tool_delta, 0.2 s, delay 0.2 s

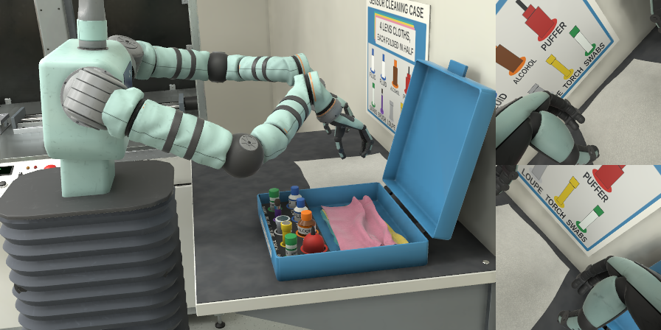R 225 492 1391, 5 100 0, 99 -5 9, 34, tips 12 16 104, 18 63 106, 4 63 105. L 214 486 1576, 5 100 0, -99 5 -9, 34, tips 13 -16 104, 18 -63 105, 3 -62 105. Base. Camera 591, -2 34 94, 100 7 0

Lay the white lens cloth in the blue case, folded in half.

R496500500500501500501t500500500i500500500m500500500 L504500499500500500501t500500500i500500500m500500500 B503532500
